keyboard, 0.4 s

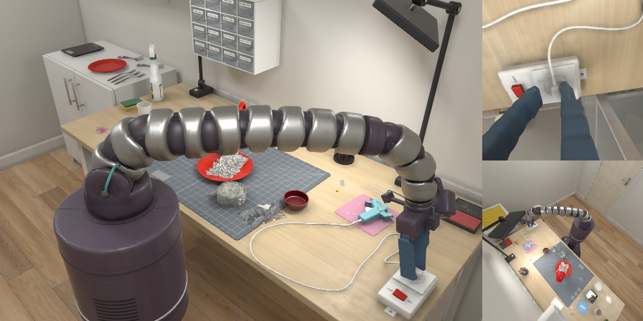R 460 847 810, 14 98 -13, 70 -1 72, 39. Camera 1665, 0 54 84, 100 1 0

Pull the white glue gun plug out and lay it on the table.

> f13 s4 x19
